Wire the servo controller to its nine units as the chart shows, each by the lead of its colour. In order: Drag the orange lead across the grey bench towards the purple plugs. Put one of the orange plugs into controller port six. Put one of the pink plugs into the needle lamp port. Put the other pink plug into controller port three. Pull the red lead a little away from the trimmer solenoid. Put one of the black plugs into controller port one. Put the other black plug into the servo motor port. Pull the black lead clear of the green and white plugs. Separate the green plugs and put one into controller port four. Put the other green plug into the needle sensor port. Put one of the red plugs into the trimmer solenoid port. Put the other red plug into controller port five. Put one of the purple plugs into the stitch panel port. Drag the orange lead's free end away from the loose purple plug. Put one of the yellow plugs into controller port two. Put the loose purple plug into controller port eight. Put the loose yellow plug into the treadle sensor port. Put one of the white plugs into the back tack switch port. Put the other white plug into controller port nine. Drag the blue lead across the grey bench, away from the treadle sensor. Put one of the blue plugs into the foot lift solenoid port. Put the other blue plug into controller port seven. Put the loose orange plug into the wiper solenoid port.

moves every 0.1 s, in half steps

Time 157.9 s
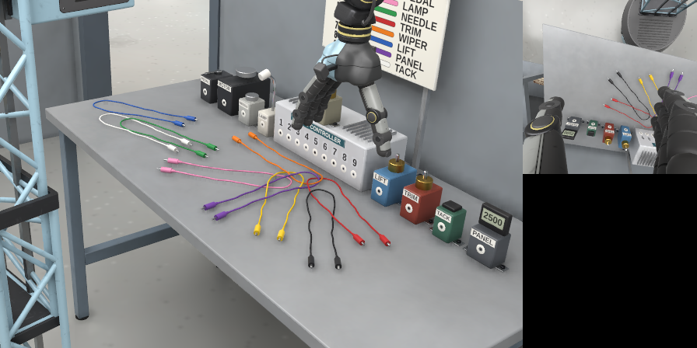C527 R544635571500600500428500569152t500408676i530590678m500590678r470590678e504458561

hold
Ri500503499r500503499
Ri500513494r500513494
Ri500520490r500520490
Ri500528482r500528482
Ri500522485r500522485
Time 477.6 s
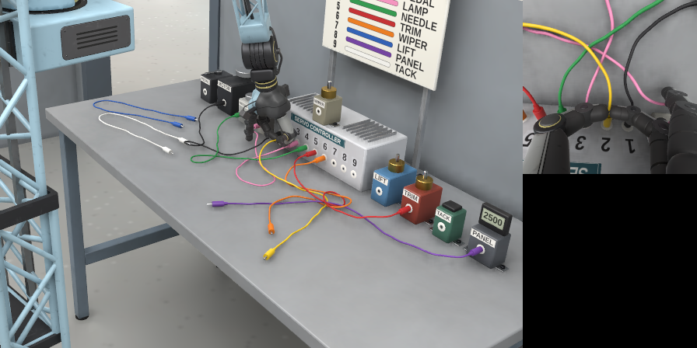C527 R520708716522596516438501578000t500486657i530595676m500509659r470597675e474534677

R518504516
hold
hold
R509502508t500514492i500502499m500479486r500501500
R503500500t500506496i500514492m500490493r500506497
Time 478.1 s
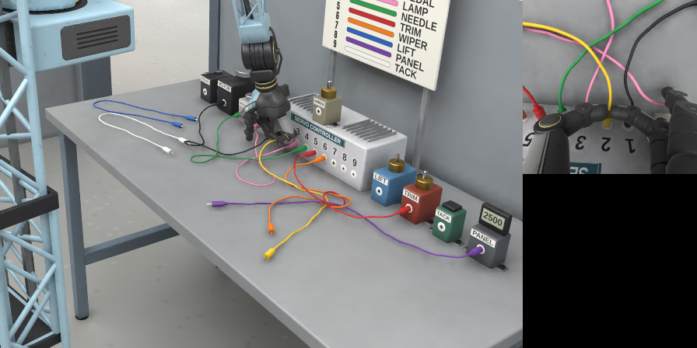C527 R520708716522596517437501578000t500486657i530596676m500509659r470597675e474534678

R501500499t500497500i500522487m500503499r500516491
R500498497t500494501m500508501r500524485
R496486496t500494501i500519486m500509501r500523484
R487470494t500494501i500517485m500508501r500521484
R471448485i500512489m500504500r500516486
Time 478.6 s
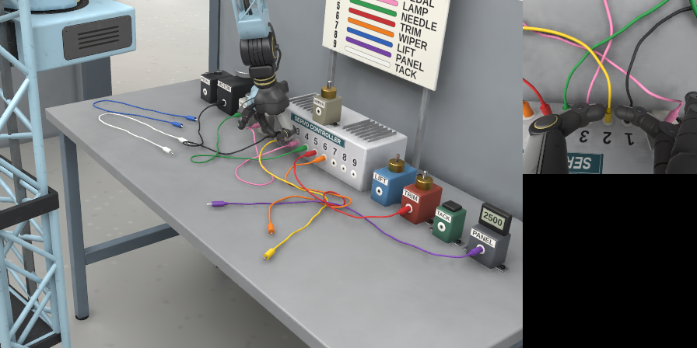C527 R518704715522596517438500578015t500480658i530625656m500519660r470624658e473530678

R459434474t500499500i500504497m500500499r500505496
R450442490494500495500i500498502m500499500r500500501
R454464515487500491500t500501500
R472500543485500489500m500499500
R501526552487500491500
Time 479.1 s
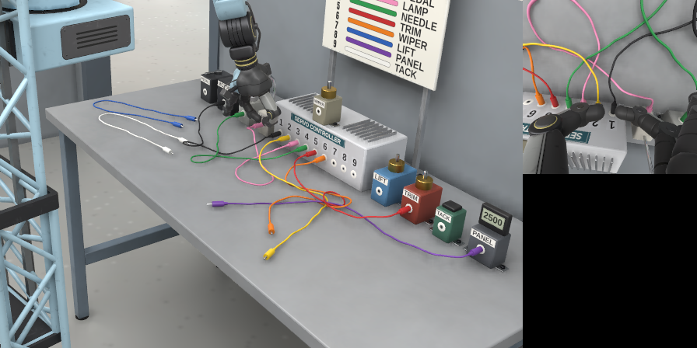C527 R509696717527596510438509578015t500480658i530625656m500518660r470624658e455521684

R521534540
R520526523497500497500
R510514509
hold
hold
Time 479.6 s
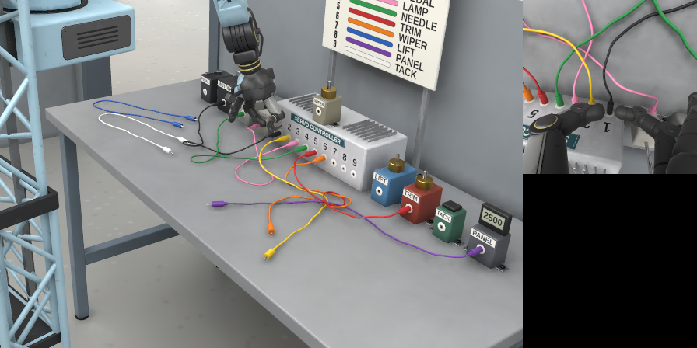C527 R512700722529595508438512578014t500480658i530625656m500518660r470623658e454529687

hold
R500504500
R501512501
R504522501
R507530501
R507530501
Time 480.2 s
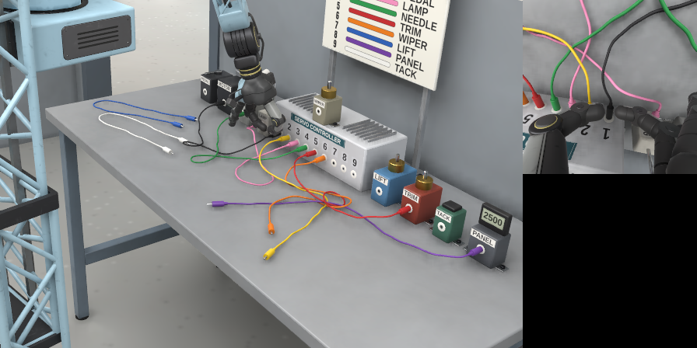C527 R513704722529595508438513578014t500480658i530625656m500518660r470623658e454533688

R504528501
R503520500
R503512500
R503506500
hold
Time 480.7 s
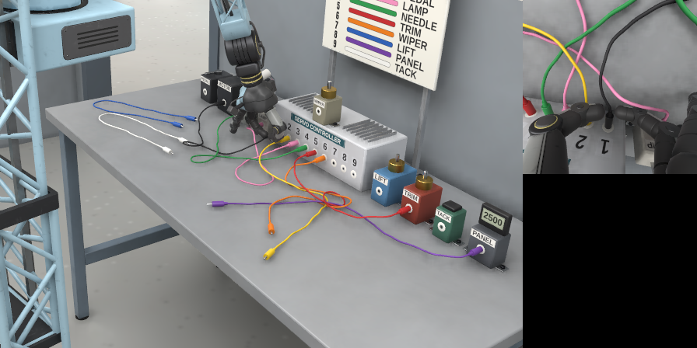C527 R514709722529595508438513578014t500480658i530625656m500518660r470623658e455538688

hold
hold
Rt500503500m500497500
Rt500505500m500495500
hold
Rt500504500m500495500
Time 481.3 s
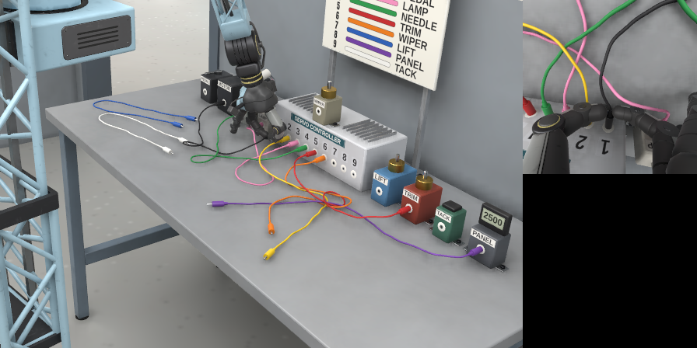C527 R514709722529595508438513578006t500484658i530625656m500514660r470623658e455538688

Rt500504500m500495500
Rm500495500
Rt500504500m500501500
Rt500503498i500498502m500494497r500501499
Rt500509494i500494505m500485491r500498502
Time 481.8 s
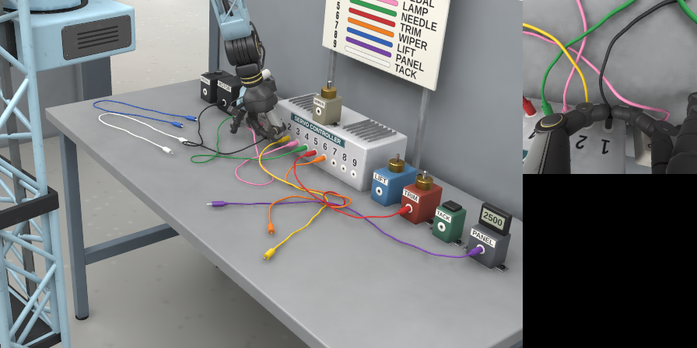C527 R514709722529595508438513578001t500487658i530624657m500511660r470623658e455538688

Rt500513491i500493506m500476485r500494505
R501500501t500514490i500492506m500475483r500491507
Rt500514491i500492506r500490508
R504498501i500492506r500493505
R506494503t500514491i500492505r500497502
